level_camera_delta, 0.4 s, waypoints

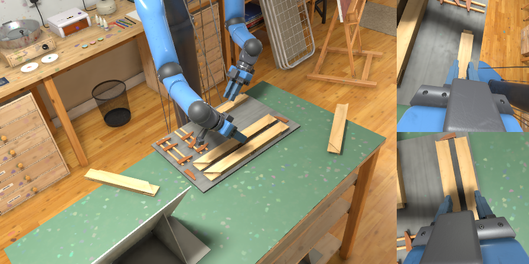R 37 937 1048, 54 78 31, 58 -9 -81, 55. L 24 952 1312, -51 74 -44, -65 0 76, 22. Base. Camera 1028, -7 65 75, 99 11 0

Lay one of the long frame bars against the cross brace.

R501500500 L495504503500500500529 B500500500
